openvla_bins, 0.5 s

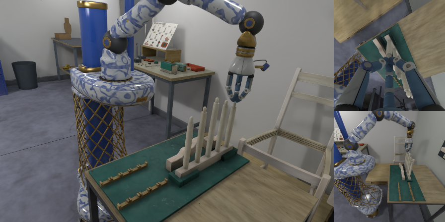R 251 -48 786, -7 92 39, -31 35 -88, 0, tips 0 -8 147, 6 2 148, -6 3 148. Base. Camera 493, 7 -92 -39

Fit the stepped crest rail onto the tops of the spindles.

90 114 132 128 74 103 74 128 108 128 146 139 128 111 138 128 128 128 128
